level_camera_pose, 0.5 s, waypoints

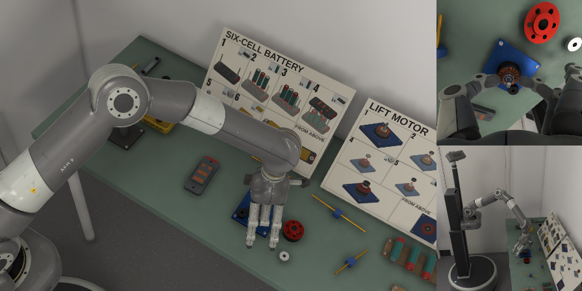R 230 1142 614, 0 100 0, -4 0 -100, 34, tips 0 -30 158, 30 113 166, 0 28 160, -30 111 167. Camera 1984, 8 81 58, 100 -10 0
R558785403500600500496500400034t500500500i500500500m500500500r500500500

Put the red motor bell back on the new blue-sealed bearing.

R558784403500600500496500400036t500499500i500511491m500501500r500513490
